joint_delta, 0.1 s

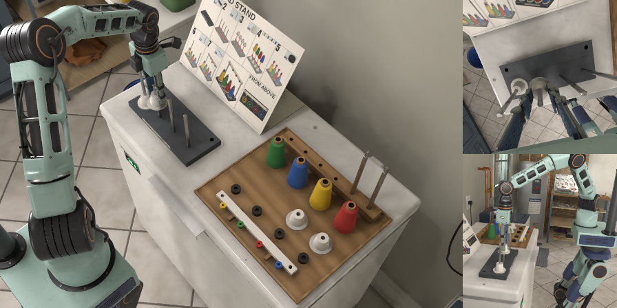R joints -58 43 -36 88 28 58 19, 485 307 130, 0 0 -100, -8 -100 0, 35. Torso joints 399. Base. Camera -35 -553 1209, 40 42 -82, 72 -70 -1

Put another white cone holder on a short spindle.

R505536508515531455478490 B500500500
